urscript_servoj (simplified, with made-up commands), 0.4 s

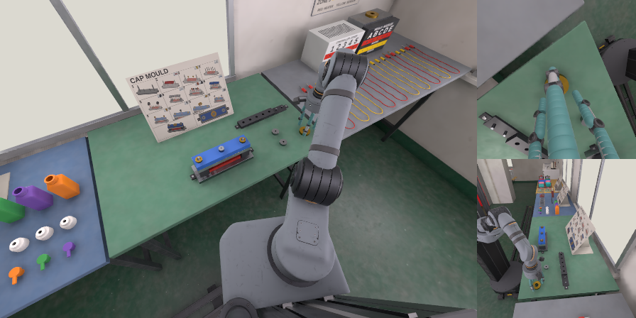R joints 24 1 52 77 -16 60 18, 609 -260 33, -1 0 -100, -87 -50 0, 67. Torso joints 722. Base. Head -8 57. Camera 10 159 743, 54 -7 -84, -13 -99 0
servoj([0.4228, 0.0250, 0.9133, 1.3378, -0.2832, 1.0479, 0.3181])
rq_move(121)
set_torso([0.722])
set_base([0.000, 0.000, 0.0000])
set_head([-0.1333, 0.9919])

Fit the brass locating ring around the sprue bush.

servoj([0.4195, 0.0281, 0.9419, 1.3412, -0.2713, 1.0096, 0.3301])
